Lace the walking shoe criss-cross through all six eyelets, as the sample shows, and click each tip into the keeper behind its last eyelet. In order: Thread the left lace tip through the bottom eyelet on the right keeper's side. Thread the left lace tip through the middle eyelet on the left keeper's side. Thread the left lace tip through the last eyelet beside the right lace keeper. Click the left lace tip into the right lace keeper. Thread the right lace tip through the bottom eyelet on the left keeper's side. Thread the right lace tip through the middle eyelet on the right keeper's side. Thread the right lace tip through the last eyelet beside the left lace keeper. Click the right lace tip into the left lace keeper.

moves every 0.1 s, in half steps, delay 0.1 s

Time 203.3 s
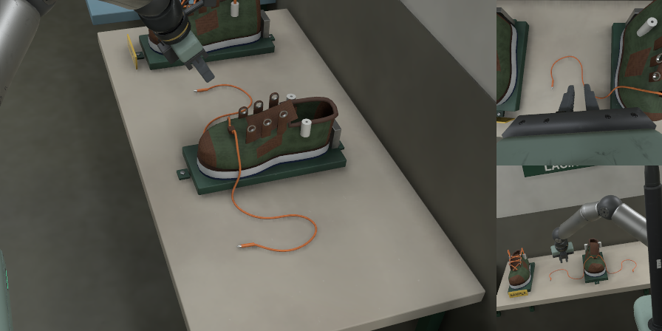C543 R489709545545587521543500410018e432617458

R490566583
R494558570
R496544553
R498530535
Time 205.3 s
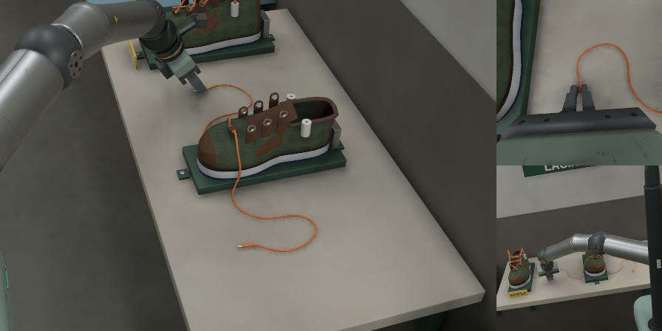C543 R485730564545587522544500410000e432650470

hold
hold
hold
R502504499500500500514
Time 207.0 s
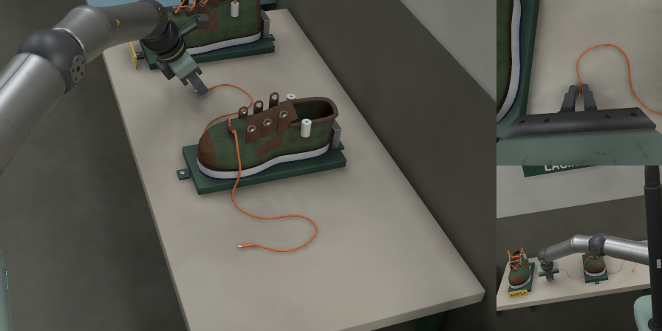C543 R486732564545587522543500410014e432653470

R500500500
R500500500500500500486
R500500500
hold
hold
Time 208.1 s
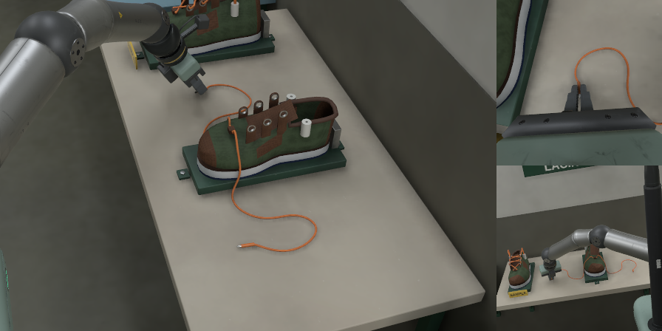C543 R485730560539586532564500423005e437635464

R483506455498424501500
R486508463501440502500
R490508478501462502500
R496504491
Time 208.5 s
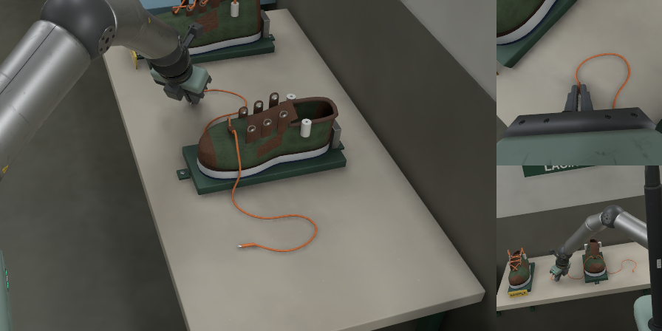C543 R481731552518587547593500464005e452627453

hold
R500500500500500500500
hold
R500500500
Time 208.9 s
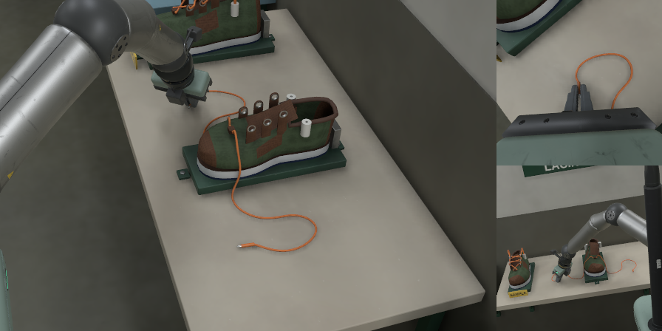C543 R481732551517586547594500467005e453627453

R498500501500500500510
R500500500500500500508
hold
R505502507489506504500
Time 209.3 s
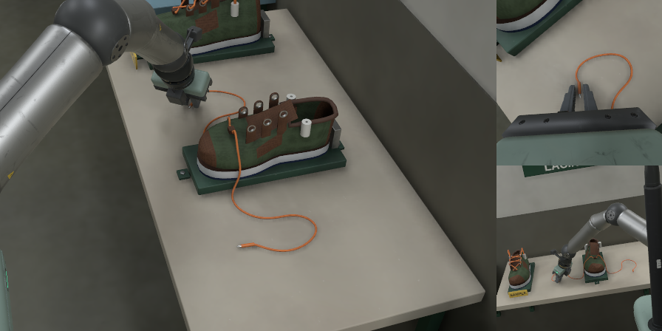C543 R481732551517586547594500467013e453627453

R511504517473516512500
R511506519465520515500
R508506514469518514500
R506504511474516512500
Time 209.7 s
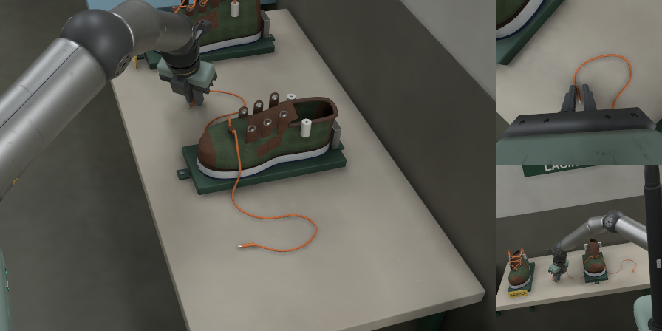C543 R483732554513595528590501457013e452643459

R505502507483510506500
hold
R502502499
hold
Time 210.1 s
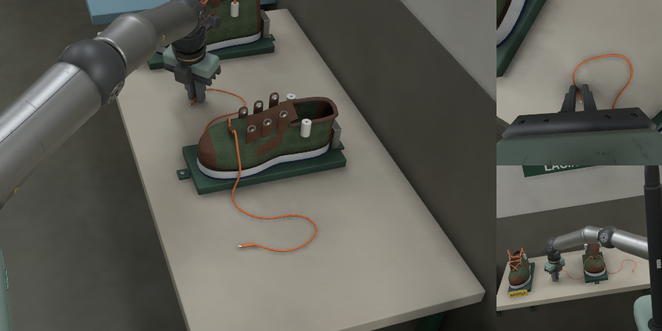C543 R484732555510598517587500451013e449652463

R502502499500500500500
hold
hold
hold
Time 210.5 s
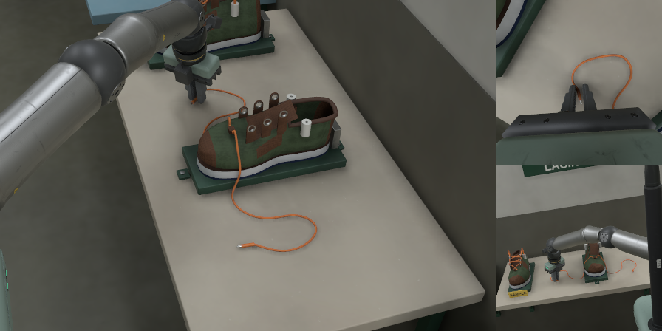C543 R484732555510598518587500451013e449652463

hold
R500500500
R500500500500500500487
R500500500
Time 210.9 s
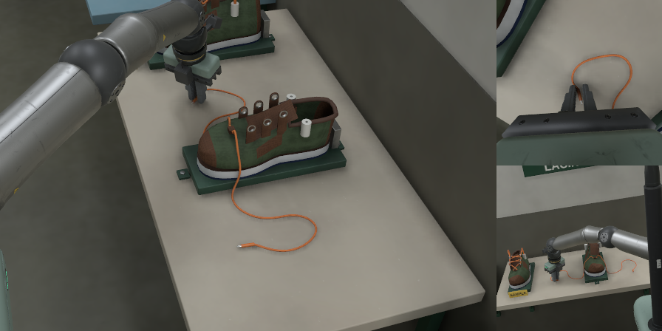C543 R484732555510598518587500451005e449652463

hold
hold
hold
hold
R492498484494498502500
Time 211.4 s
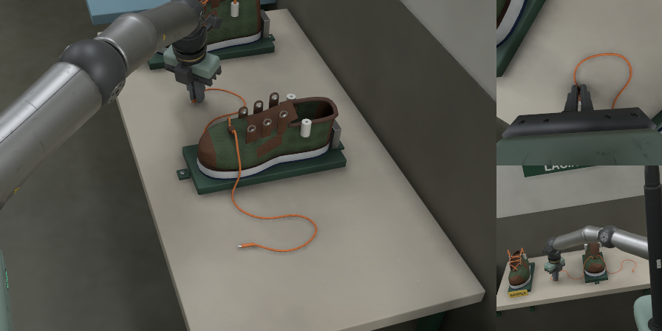C543 R484732555510598518587500451005e449652463

R483496466488496507500
R481496454484494508500
R479502450484492508500
R479504456486494508500
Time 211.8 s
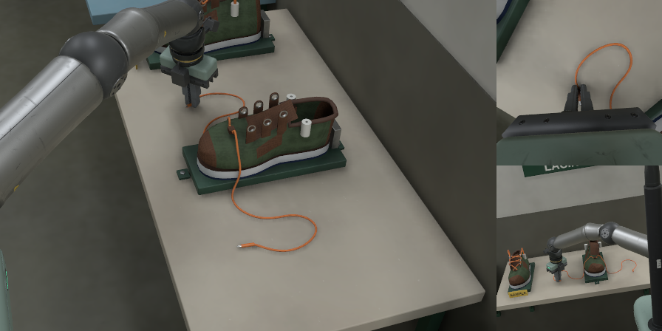C543 R480732548505599509589500455005e451645460

R484504468489496506500e512490493
R492504484
R498504494496500501500
hold
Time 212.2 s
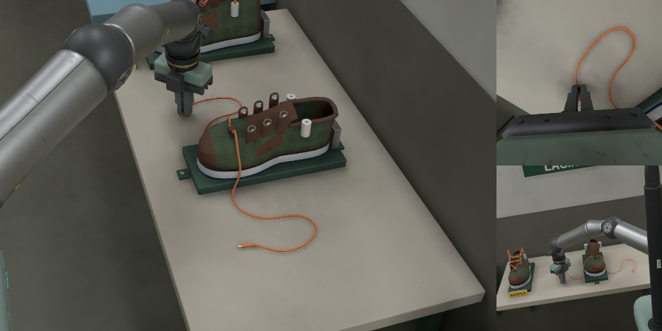C543 R478732542501600503590500457005e453643459

hold
R500504500500500500513
hold
hold
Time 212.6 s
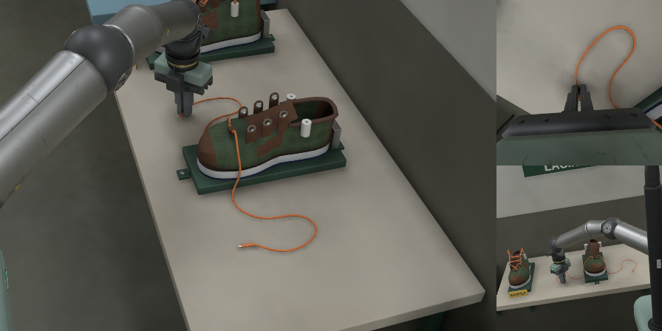C543 R478732542501600502590500457017e453643459

hold
R501504502
R503506507
R504506511
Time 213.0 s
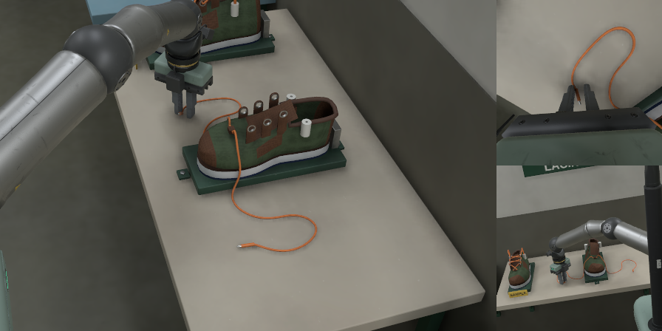C543 R478732542501600502590500457018e452644459

R503506507
hold
R501506502
hold
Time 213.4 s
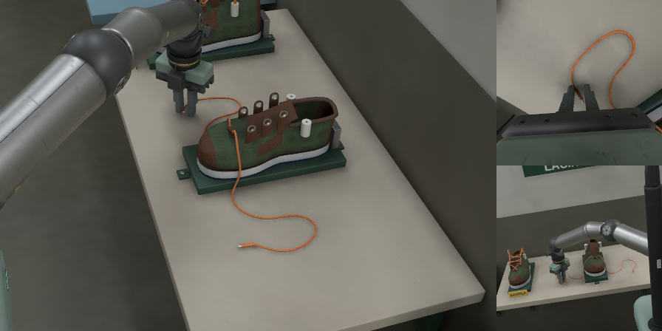C543 R478732543501600502590500457018e452646460

R501504502
R501492502
R501480502
R501474502
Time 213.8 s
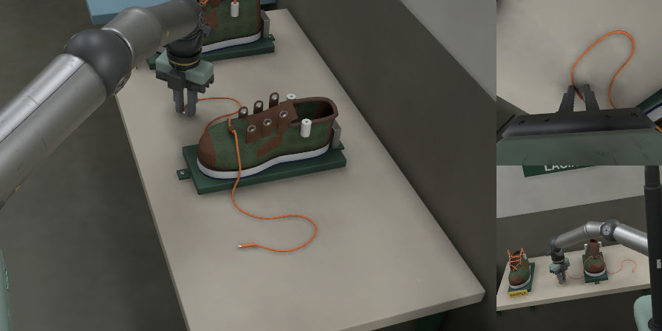C543 R478731543501600502590500457018e452644460

R501476502
hold
R500496500
hold
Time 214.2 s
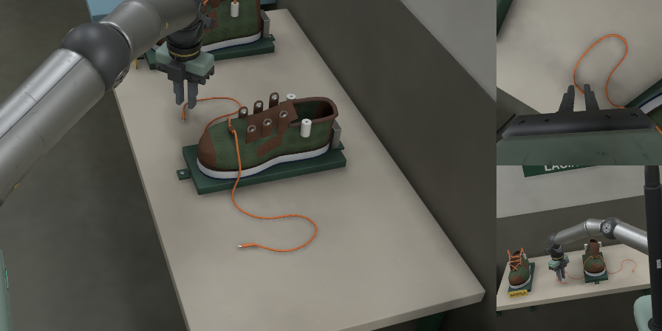C543 R478727543501600502590500457018e452643459

hold
R499504498500480500494
R496510495500460500500
R495512493500448500500
R495512493500442500500
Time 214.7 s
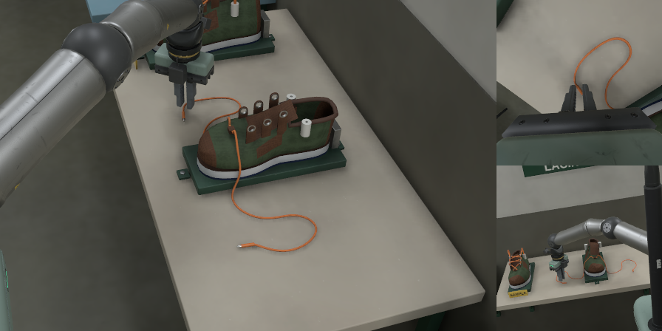C543 R478728543501600502597500476012e453642458

R496514495500450500500
R499514496500464500500
R497514499500480500500
R500516500
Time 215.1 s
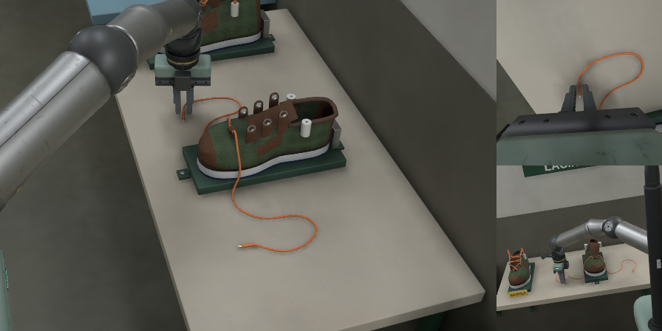C543 R477731542500600503600500510012e454643458

R498510507
R498504511
R497502516
R499502515
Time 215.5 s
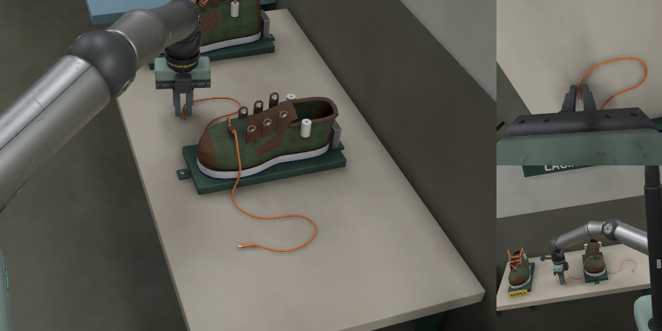C543 R476733543500600502599500511012e453647460

R499502509
hold
hold
R499502503502500499488
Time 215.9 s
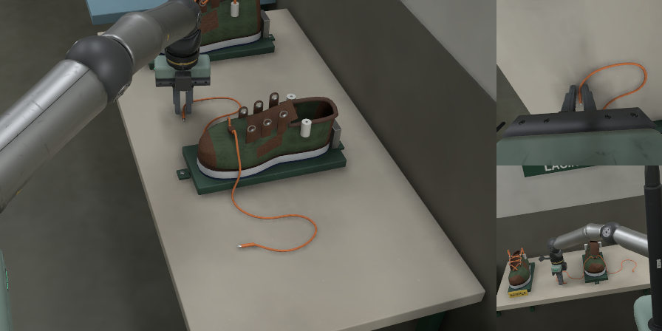C543 R476733545500600502599500511012e452649460

hold
hold
hold
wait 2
R503480501503498501500
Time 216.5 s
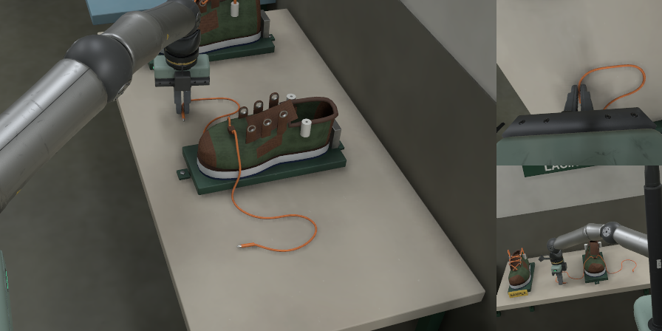C543 R476733545500600503599500511005e452648460

R504458499504494500500
R509438484505488502500
R516428468505482502500
R528418449508476504500e546412434
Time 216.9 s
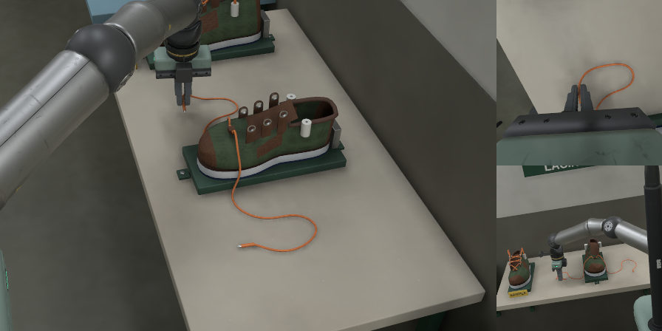C543 R478723543499600506598500518005e456636454

R536412435510472505500e553410418
R541412427510468505500e548418411
R538418426508466504500e542432412
R538436424508466505500e540448412
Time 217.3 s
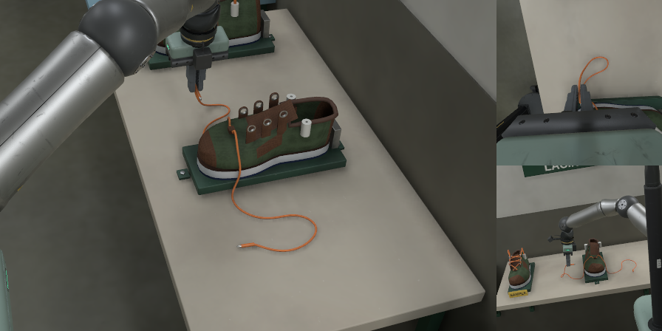C543 R486704528495599513592500540005e467617435

R539458423511468507500
R537482428510470509500
R537496435509476507500
R542506452508492505500
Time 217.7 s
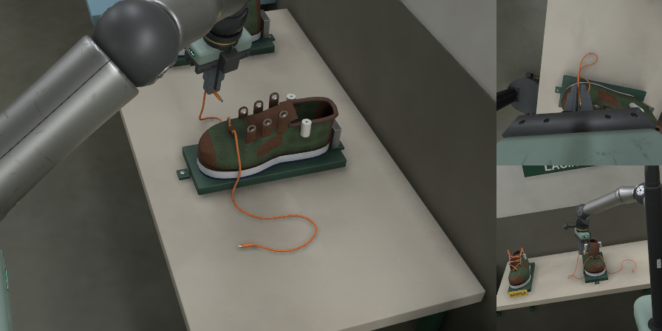C543 R494696512486597518580500560005e475612417

R544508470506508504500
R541512485504514505500
R533510490503514503500
R519504493
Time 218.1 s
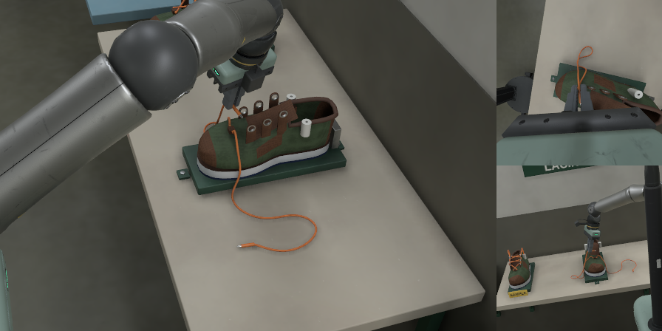C543 R503698505484596524583500556005e479614412

R506500498500504500500
R501500502500502500500
hold
R500500500
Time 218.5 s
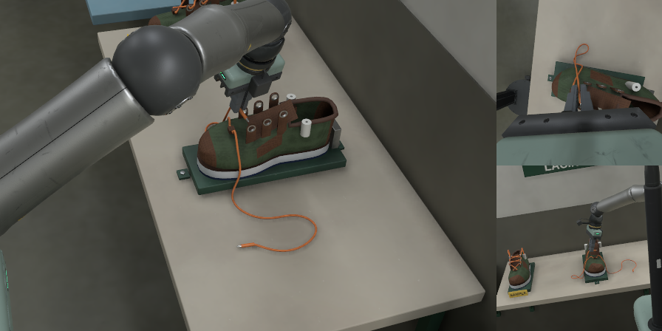C543 R505698505484596525584500554005e479614412

R502502499
R504506499500504500500
R506510498500508500500
R504510499499506498500
R503508497497504499500
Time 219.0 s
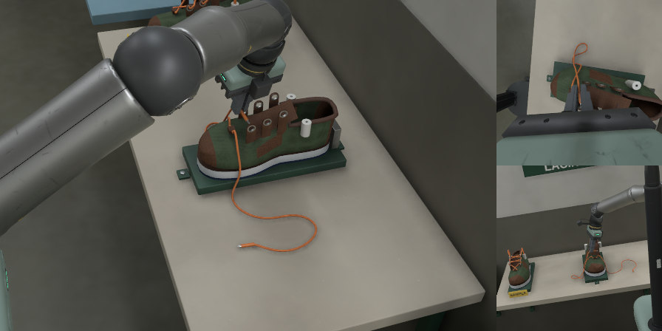C543 R505700505485596525586500551005e479614412

R503506497495506498500
R507506495492508495500
R510506492489512493500
R511508489486514492500
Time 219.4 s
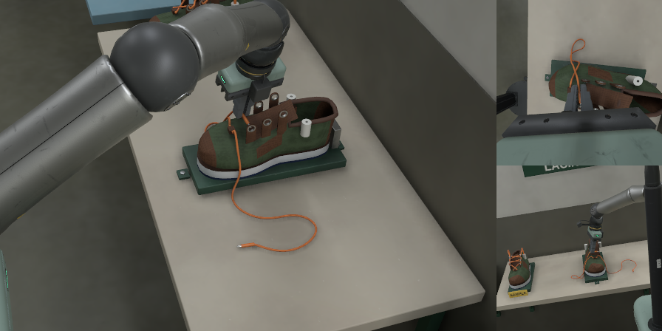C543 R507701504489597521589500546005e477613415

R513510484482516492500
R513508482480518493500
R511504483483516494500
R507504485487512494500
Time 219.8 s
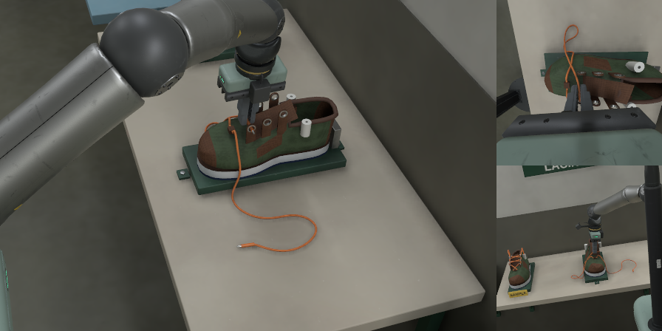C543 R509703500496600509594500535005e474612420

R503502490492506496500
R502500495
hold
R500502500
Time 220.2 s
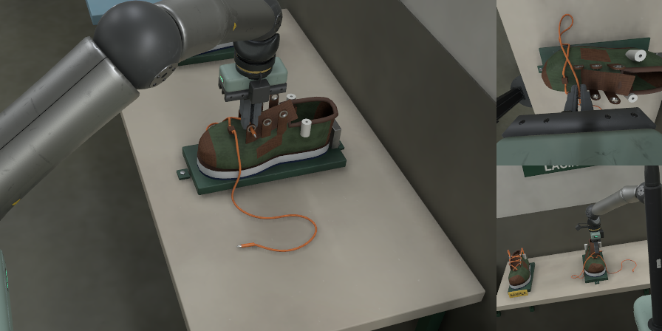C543 R510703498499600504595500531005e473611421

hold
hold
R500500500500500500510
R500500500500500500507
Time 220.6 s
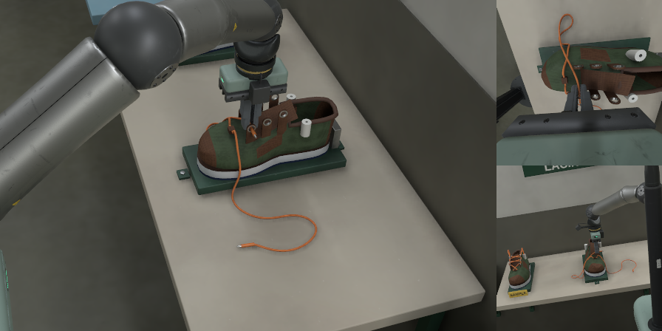C543 R510703498499600504595500531005e473611421

hold
hold
R500496500
R499482503
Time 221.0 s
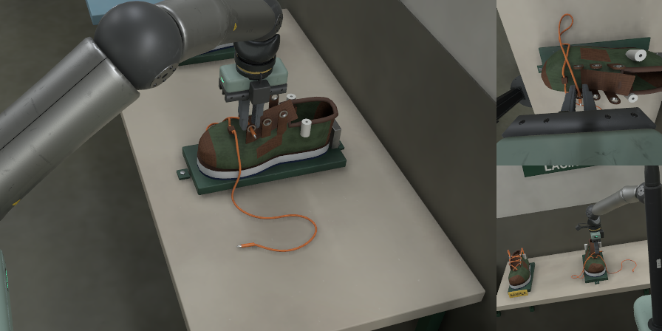C543 R510703498499600504595500531012e473611421

R499468503502500499514
R500468500503500501500
R502476493505500502500
R507490480515500505500
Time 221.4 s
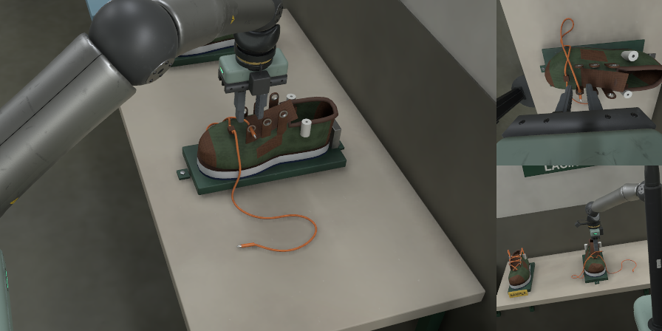C543 R510697499498600506595500531026e472608418

R510500469524500508500
R511504468524500508500
R508504476520500507500
R504502488
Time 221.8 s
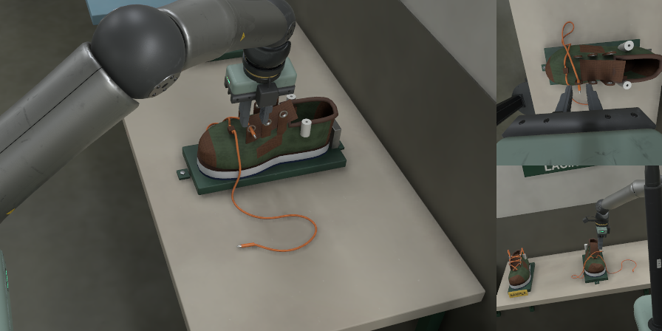C543 R512697492493597522595500531026e476606405

hold
R499500503500500500500
R500500500
R500504500496500500490
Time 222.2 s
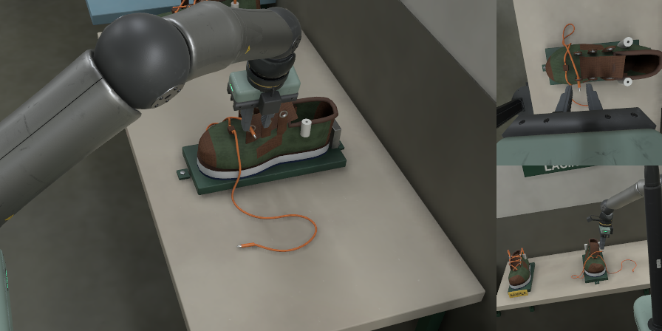C543 R512697492492597524595500531026e476606404

R498520501476500494500
R497532503461498487500e483520573
R498530505472498489500
R501524502490500495500
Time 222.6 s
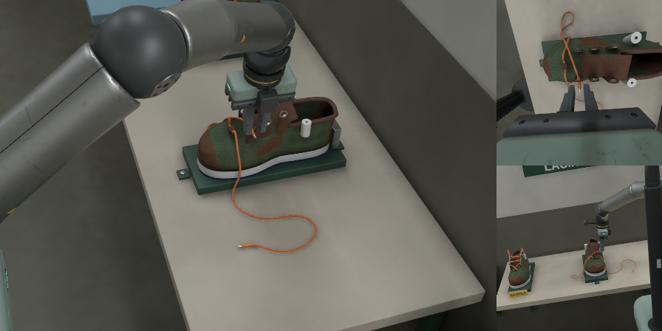C543 R512702492498600506595500532016e474609415

hold
R499504503
R500500500
hold
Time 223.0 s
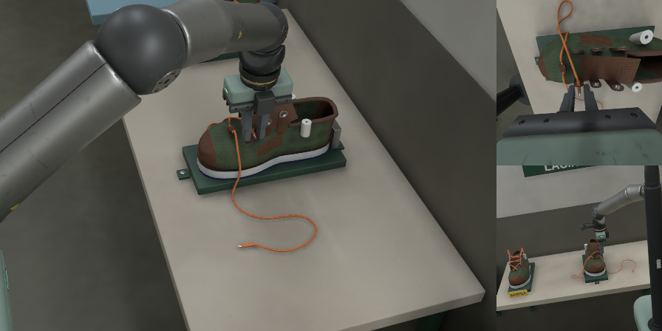C543 R512704492499600504595500531016e474610416

R500500500498500501484
hold
hold
hold
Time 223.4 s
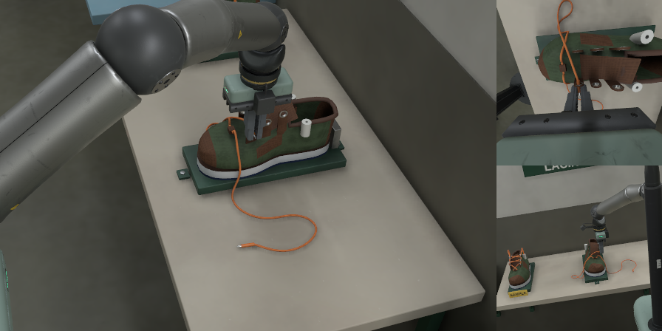C543 R512704492498600503595500531005e474610416

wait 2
R503502484
R504506464500504500500
R494520445500510500500
R479534433500514500500
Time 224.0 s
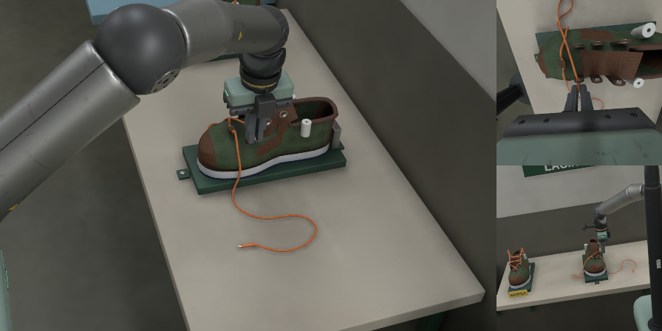C543 R512705487499600504596500529005e474607412

R467542418500518500500
R462550405500524500500
R460554400498526501500
R459552402498524501500
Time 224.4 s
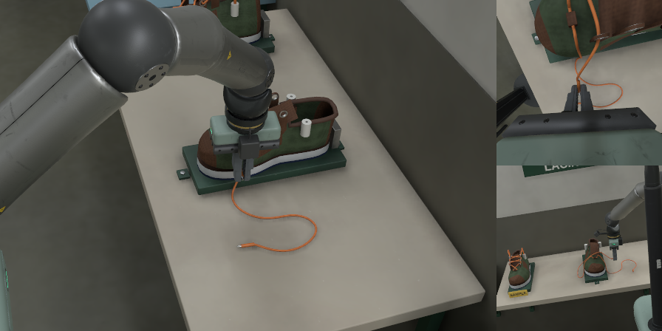C543 R505716468500600504599500514005e471599403

R464546415498520501500
R472538431500518500500
R481530456500516500500
R490522478498516501500
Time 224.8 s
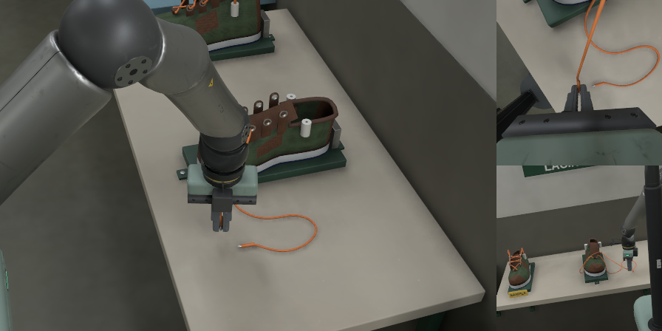C543 R497725451500600504600500498005e469596400

R500516511498518501500
R507512536500518500500
R512512543500518500500
R510514537500516500500
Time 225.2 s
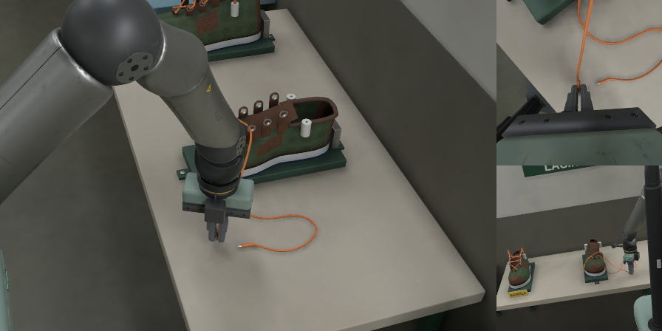C543 R498729454500600503599500484005e470599406

R507520523500508500500
R504522509
R501514502
hold
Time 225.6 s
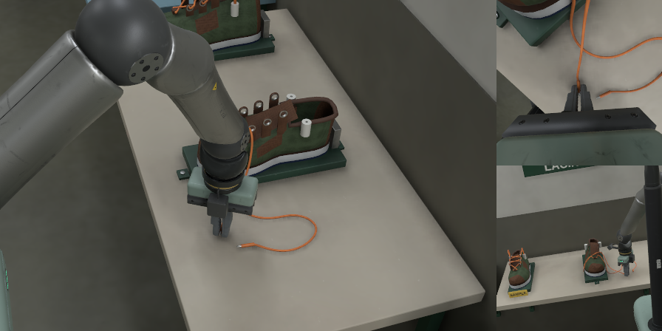C543 R499733458500600503598500479005e471602409

hold
hold
R500502500500500500510
R500502500500500500507
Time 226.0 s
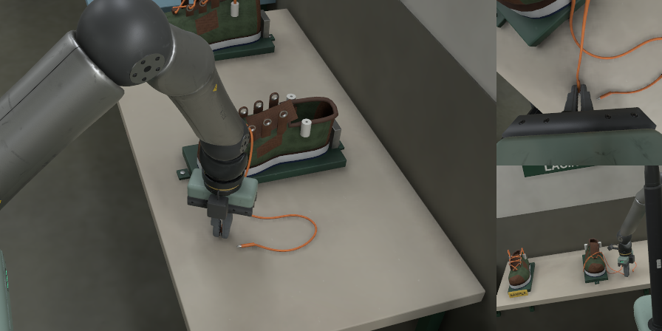C543 R499733458500600503598500479007e471602410

hold
hold
R503502507
R505502519
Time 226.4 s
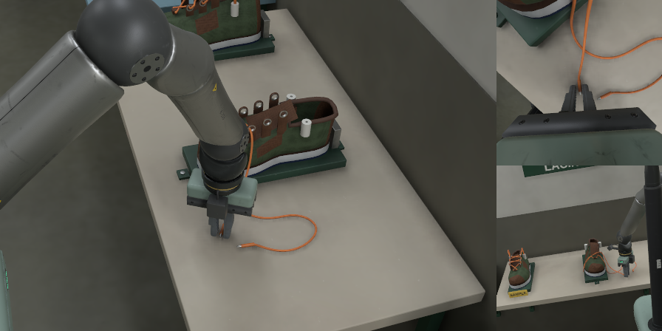C543 R499733458500600503598500479012e471602410

R507502529
R507502529
R505502526
hold
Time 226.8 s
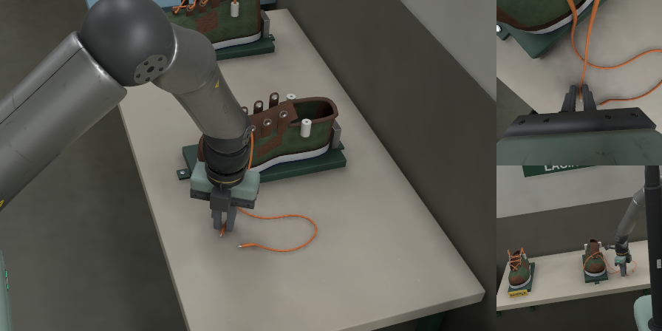C543 R500733464500600502598500479012e472605413

hold
hold
R501502502500500500488
hold
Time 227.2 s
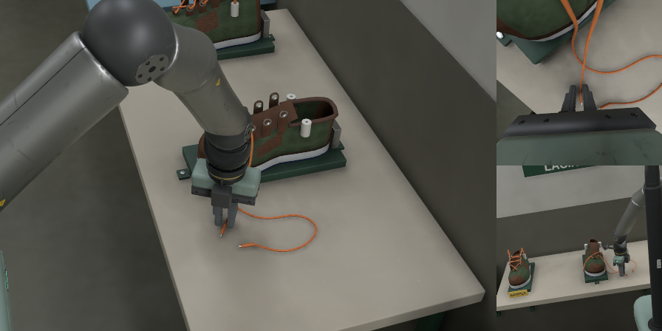C543 R500733465501600503598500479012e472605413

hold
R500502500
hold
hold
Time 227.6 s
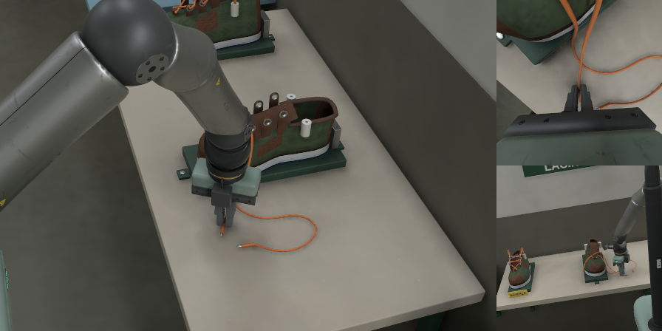C543 R500733465500600502598500479005e472605413

R501482504502512499500
R505458509504528499500
R515440516506548498500
R525434521505566496500
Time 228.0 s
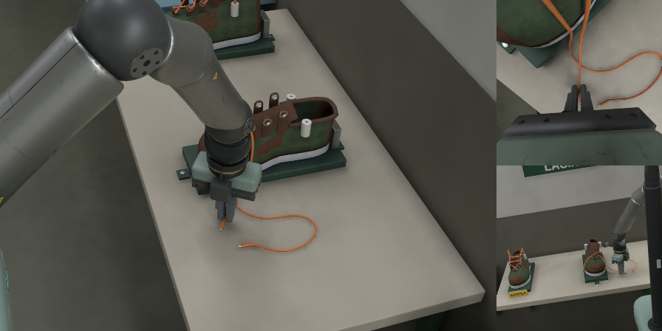C543 R501727466502600504593500464005e468600413

R534432523502578495500
R540432526502588493500e462478523
R542432527502592493500
R542434527504594492500
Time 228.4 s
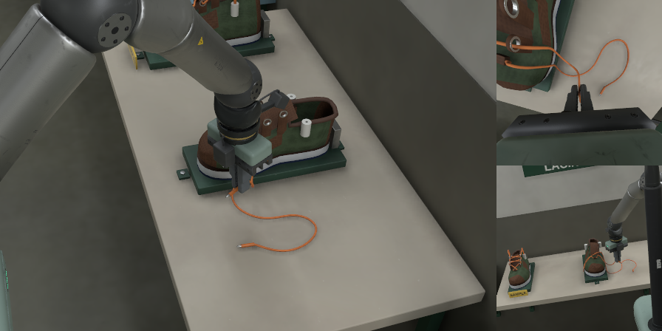C543 R509712471509600503554498416005e459595417

R540436528504594492500
R538440528502594493500
R529448532500594494500
R518460536499594492500
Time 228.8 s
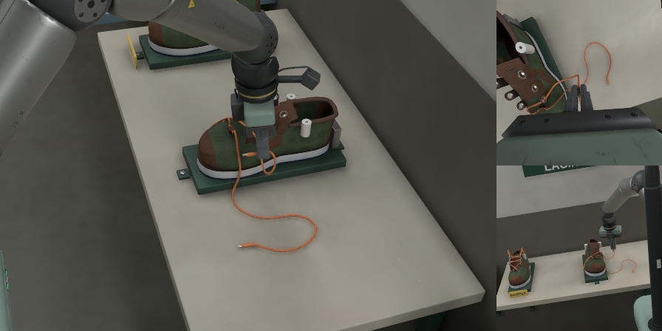C543 R518697478514599496484498401005e453596426

R506472538497596493500
R495484543495596493500
R486494544493592494500
R483502545493588494500
